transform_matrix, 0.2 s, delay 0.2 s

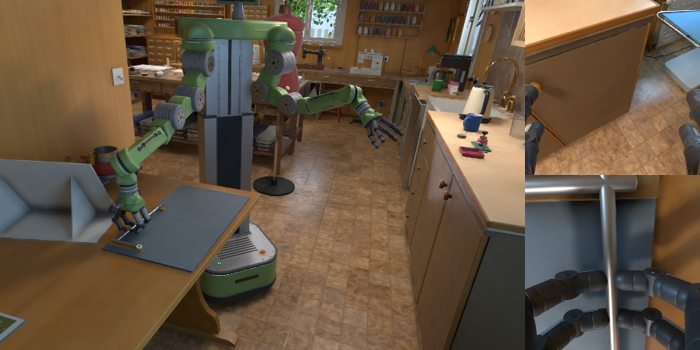R 512 -567 15, 0 0 -100, -68 -73 0, 4, tips 18 -11 130, 18 9 129, -18 10 129, -18 -10 130. L 606 437 276, 78 25 -57, 30 -95 -1, 126, tips 18 73 147, 18 -73 147, -18 -73 147, -18 73 147. Base. Camera 1647 -646 706, -82 41 -40, 43 90 5
right matrix: 0.733 -0.680 -0.002 0.512 -0.680 -0.733 -0.001 -0.567 -0.001 0.002 -1.000 0.015; gripper: 0.004; thumb: 0.018 -0.011 0.130; index: 0.018 0.009 0.129; middle: -0.018 0.010 0.129; ring: -0.018 -0.010 0.130
left matrix: 0.549 0.301 0.780 0.606 0.167 -0.954 0.250 0.437 0.819 -0.008 -0.574 0.276; gripper: 0.126; thumb: 0.018 0.073 0.147; index: 0.018 -0.073 0.147; middle: -0.018 -0.073 0.147; ring: -0.018 0.073 0.147
base: 0.000 0.000 0.000

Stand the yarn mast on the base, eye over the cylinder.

right matrix: 0.733 -0.680 -0.002 0.512 -0.680 -0.733 0.000 -0.567 -0.002 0.001 -1.000 0.019; gripper: 0.000; thumb: 0.018 -0.003 0.125; index: 0.018 -0.002 0.122; middle: -0.018 -0.002 0.122; ring: -0.018 0.003 0.122
left matrix: 0.546 0.267 0.794 0.612 0.149 -0.964 0.222 0.431 0.824 -0.002 -0.566 0.275; gripper: 0.125; thumb: 0.018 0.068 0.147; index: 0.018 -0.069 0.147; middle: -0.018 -0.069 0.147; ring: -0.018 0.069 0.147
